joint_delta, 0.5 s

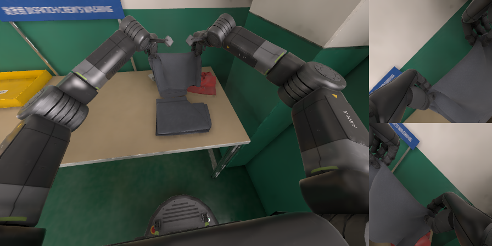R joints 96 29 -80 67 -127 49 -147, 745 -164 274, 41 0 -91, 89 21 40, 2, tips 21 42 122, 26 60 127, 4 59 127, -13 50 122, -28 52 109. L joints 89 11 -64 60 35 -60 36, 745 41 274, 41 0 -91, -89 20 -40, 0, tips 18 -44 122, 16 -60 126, 4 -54 125, -13 -49 122, -27 -51 109. Torso joints 262. Base. Head -8 48. Camera 106 -12 545, 61 -9 -79, -14 -99 1

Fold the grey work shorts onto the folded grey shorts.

R469560491626457526578498t498525487i494479491m501489494r500500500l500500500 L452549492634468444562500t501477488i504523491m501508496r500500500l500500500 B500500500
